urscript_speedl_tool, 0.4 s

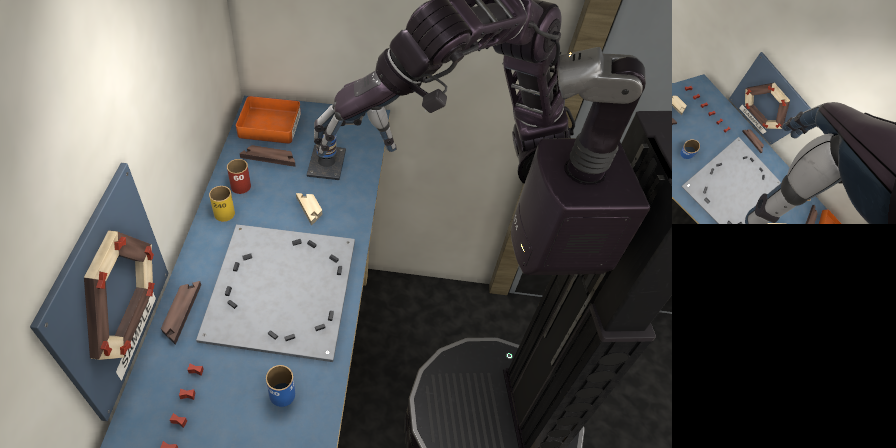R 27 594 645, 0 100 0, -100 0 -1, 81, tips 13 -11 103, 20 89 104, 5 90 105, -8 33 56, -18 32 51. Base. Camera 1165, 0 77 64, 100 0 0

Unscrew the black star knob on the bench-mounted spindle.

speedl(in_tool([-0.002, 0.004, 0.001, 0.00, 0.00, 0.00]), a=5)
rq_move(0)
set_thumb([0.000, 0.000, 0.000])
set_index([0.000, 0.000, 0.000])
set_middle([0.000, 0.000, 0.000])
set_ring([0.000, 0.000, 0.000])
set_little([0.000, 0.000, 0.000])
set_base([0.159, -0.160, 0.072])
